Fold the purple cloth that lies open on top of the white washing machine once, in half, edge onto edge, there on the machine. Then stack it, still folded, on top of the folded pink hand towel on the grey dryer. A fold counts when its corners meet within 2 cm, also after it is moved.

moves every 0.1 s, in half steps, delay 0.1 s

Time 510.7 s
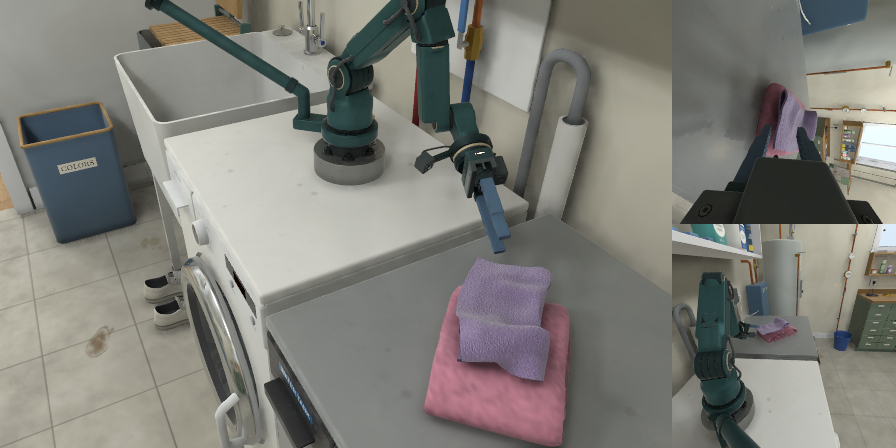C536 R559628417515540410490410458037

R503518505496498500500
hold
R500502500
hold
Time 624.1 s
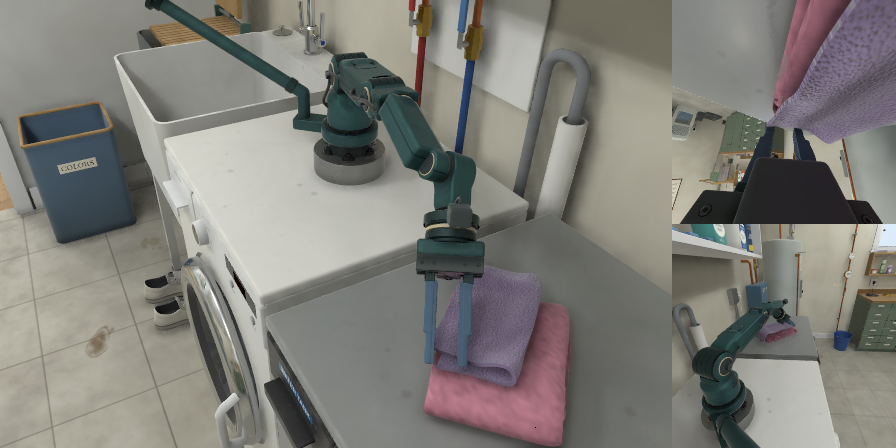C536 R530630363490564424598493482026

R500514500
R501518502
R501500502
R499500503
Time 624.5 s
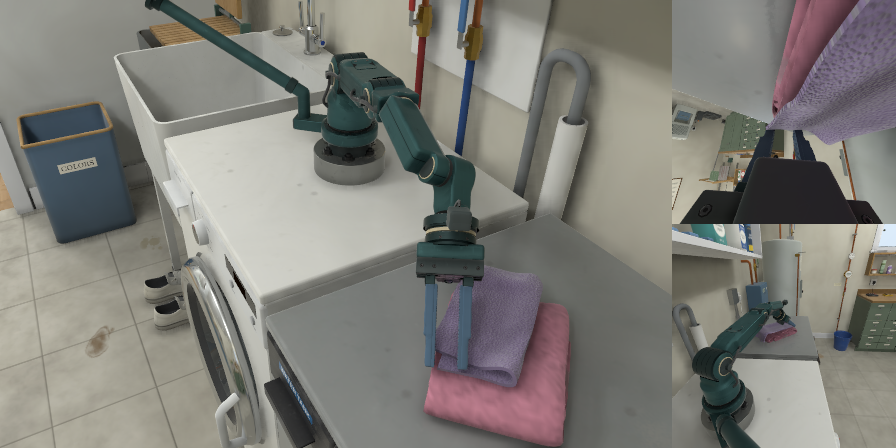C536 R530631363491563423598493482026

hold
hold
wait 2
R498500501500500500490
R499500503502500499490
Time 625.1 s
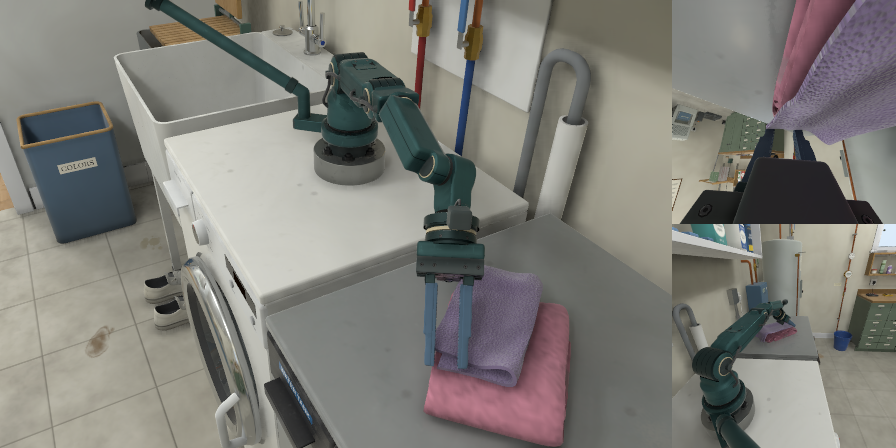C536 R530631363491564424598493482026

R498500501503500501490
R500502500501500502491
R500504500501500502493
hold
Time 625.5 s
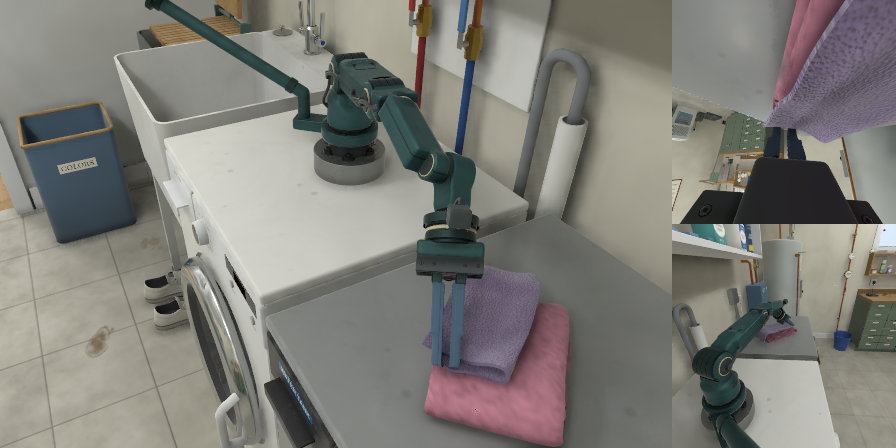C536 R530630363490564424598493482008

hold
hold
hold
R500502500500500500490
hold
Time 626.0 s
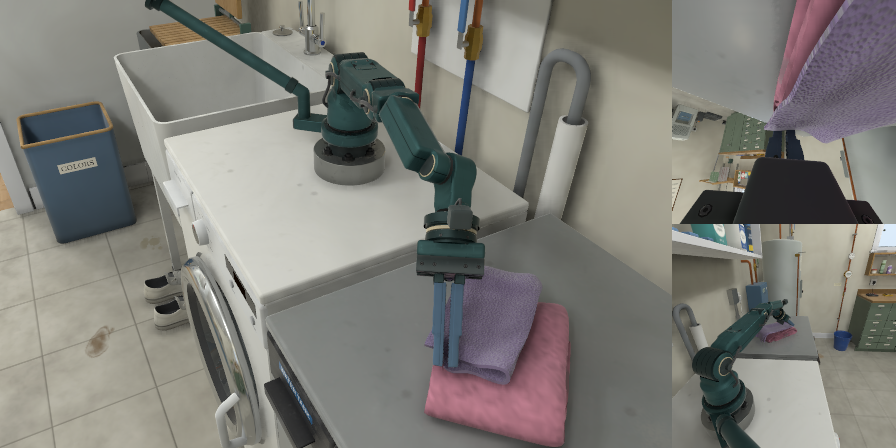C536 R530630363490564424598493482003

hold
R498504501
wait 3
R498500501
R499496498
R500494491498498501500
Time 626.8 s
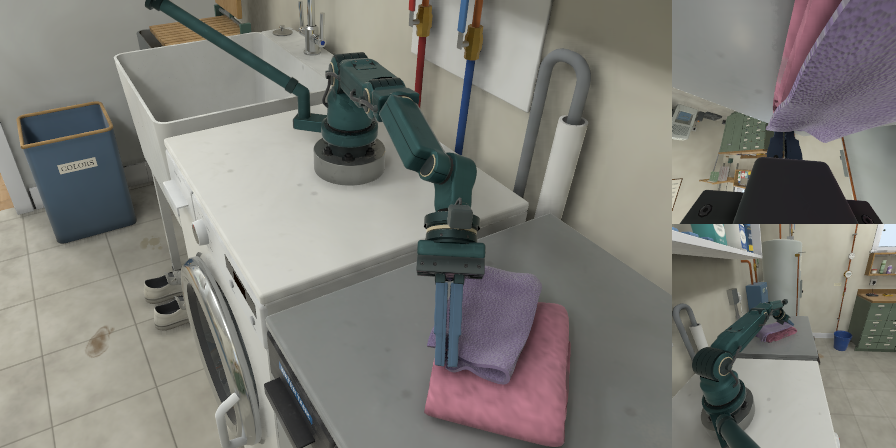C536 R530630363490564424598493482003

R501492484492496502500
R502494477487492500500
R503494470482488500500
R501498466479486502500
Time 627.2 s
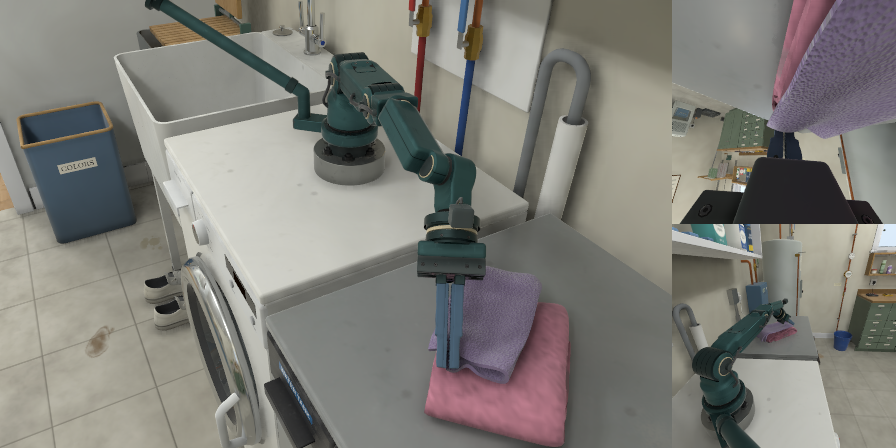C536 R530629361492561422598493484002

R501498466476486501500
R501500470479488502500
R500500478484490499500
R500500487489494501500
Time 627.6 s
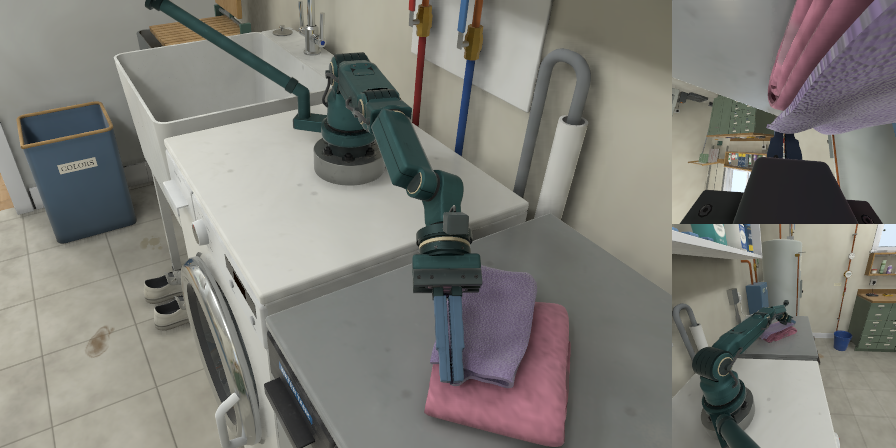C536 R530628356498551414599492493002

hold
hold
hold
hold
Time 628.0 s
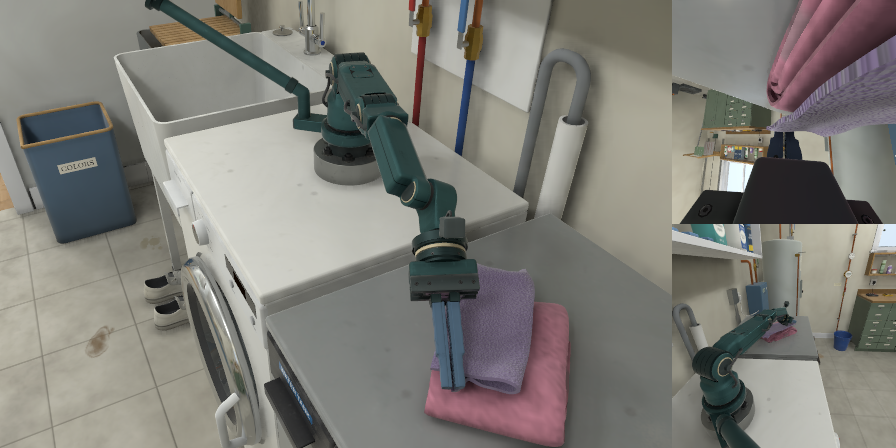C536 R530628354500547412600492496002

hold
R502500499500500500510
R502500499500500500513
R502498499
R502494499500498500508
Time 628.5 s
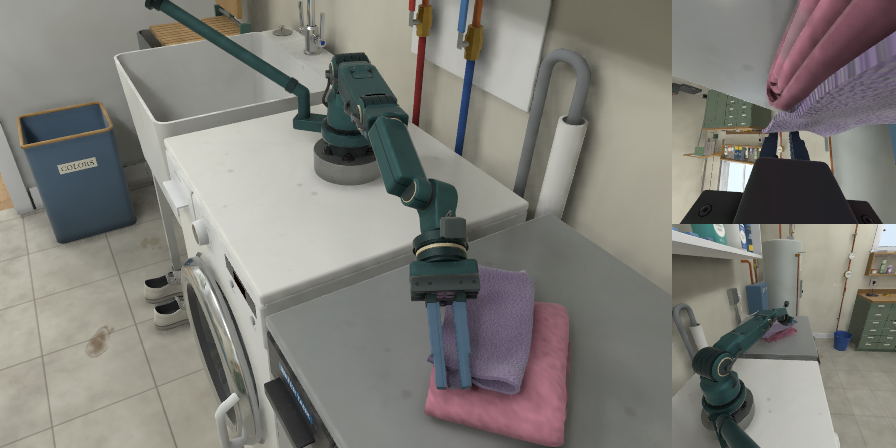C536 R530628354500547412600492496015

R504486503
R501478506502500499504
R501472515504502498500
R498474523509506500500
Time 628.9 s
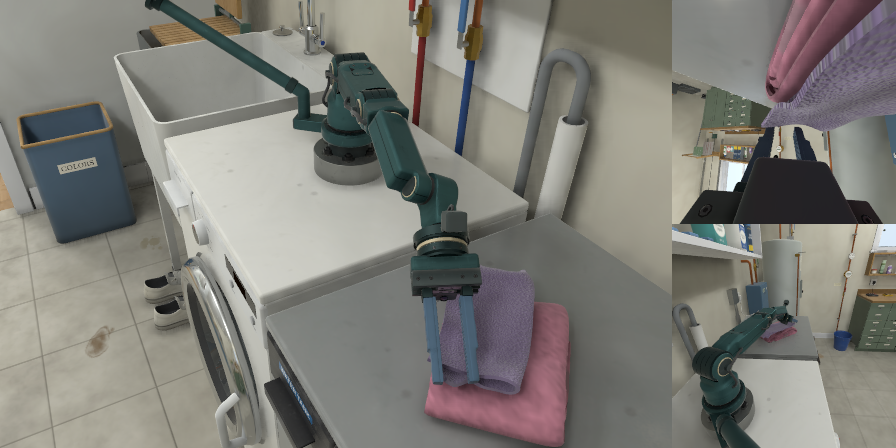C536 R531626354501547412600492496027

R496480533515510499500
R494488541522512500500
R494494541522512500500
R496498533518510500500
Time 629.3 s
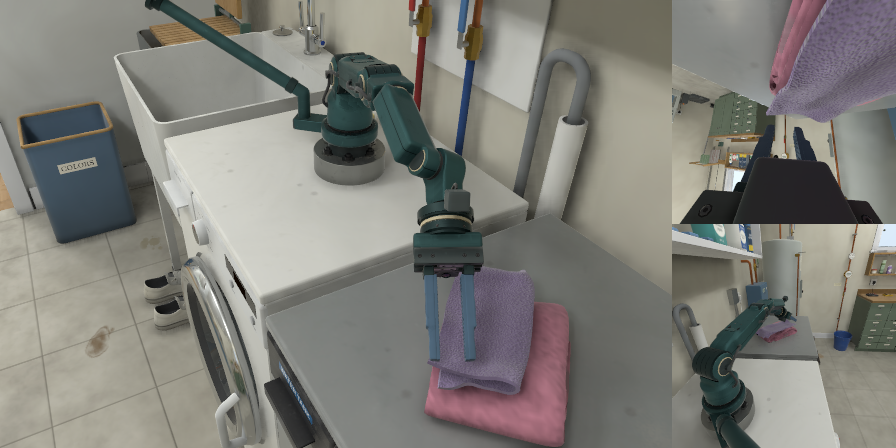C536 R530623360496555417599492490027

R499500521
R500500509504504500500
hold
hold
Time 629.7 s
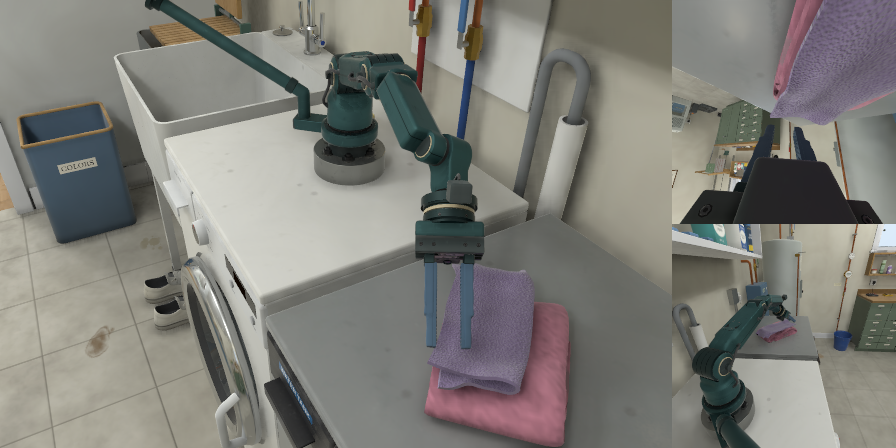C536 R530622364493560420599493486027

hold
R496504500
R492508497501502497497
R487512495500504496500
R484516495500506496500
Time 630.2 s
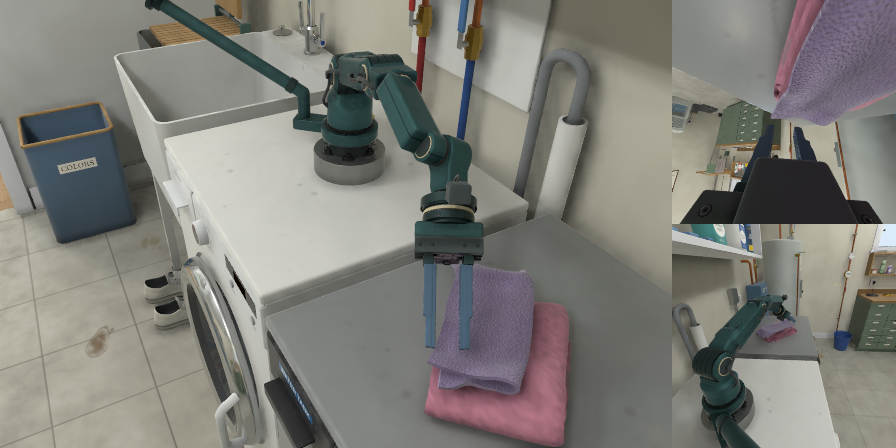C536 R529623363493560421599493485025

R484516495
R487514495499504498500
R492508497
hold
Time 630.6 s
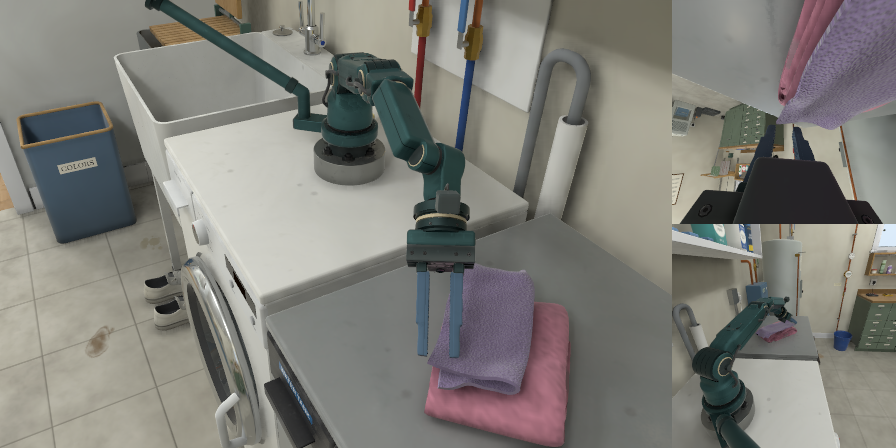C536 R527625362492560421598491483024

hold
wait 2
R500504500
R500510500
R500514500
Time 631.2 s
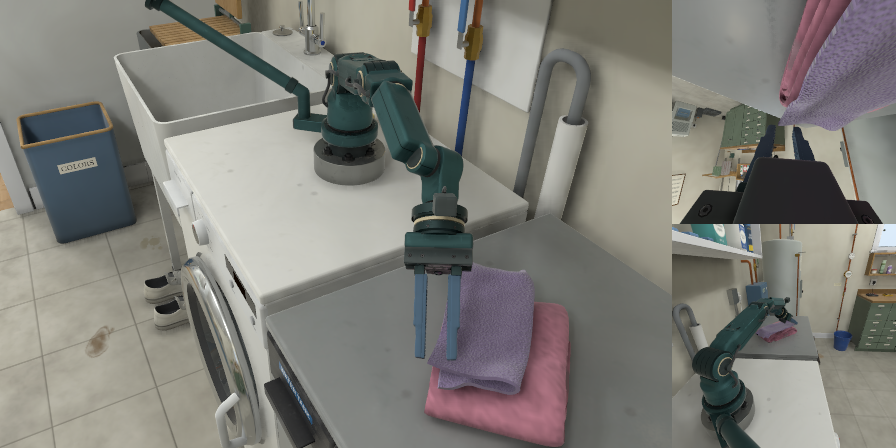C536 R526626362492560421598490482024

R500514500
R500514500
R501514502
R501514502
